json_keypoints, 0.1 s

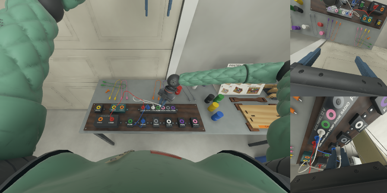R 519 -120 170, -36 33 -87, -67 -75 -1, 13. L 841 -71 634, 0 0 -100, 0 100 0, 110. Base. Head 0 54. Camera 140 -3 816, 58 0 -82, 0 -100 0
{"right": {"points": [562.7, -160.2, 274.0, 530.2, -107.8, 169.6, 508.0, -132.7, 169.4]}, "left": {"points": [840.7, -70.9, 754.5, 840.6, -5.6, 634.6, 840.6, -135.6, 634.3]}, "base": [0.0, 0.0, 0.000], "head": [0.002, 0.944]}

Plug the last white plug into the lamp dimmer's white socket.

{"right": {"points": [538.6, -203.3, 262.3, 497.1, -143.1, 166.5, 482.2, -156.9, 166.4]}, "left": {"points": [840.8, -70.9, 754.5, 840.7, -5.6, 634.6, 840.7, -135.6, 634.3]}, "base": [-0.1, 0.0, 0.000], "head": [0.001, 0.942]}
